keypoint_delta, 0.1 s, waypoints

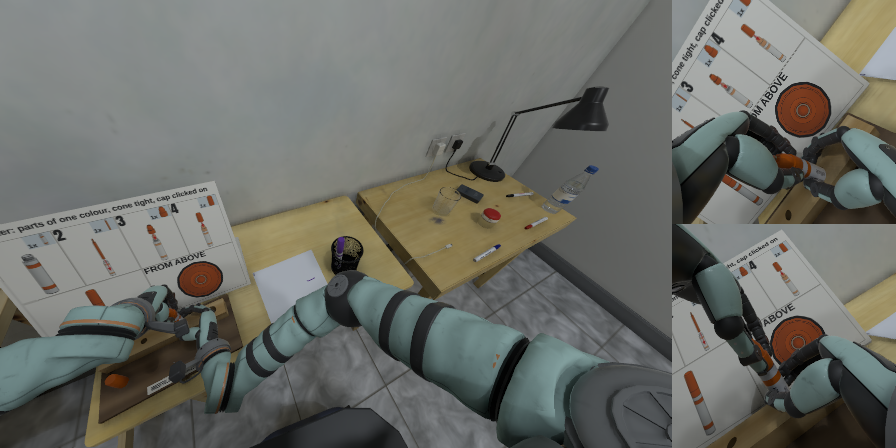R -318 548 181, -96 24 16, 16 0 99, 13, tips 13 26 104, 17 52 105, 3 53 104. L -316 507 181, -6 100 0, 38 2 -93, 13, tips 13 -25 104, 18 -51 106, 3 -51 105. Base. Camera 616, 5 74 67, 100 -7 0

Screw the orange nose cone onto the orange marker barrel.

R501500499502501514498501487t501518493i500490496m500493497 L499500500487500510516502489t501490497i499508497m501502499 B500500500
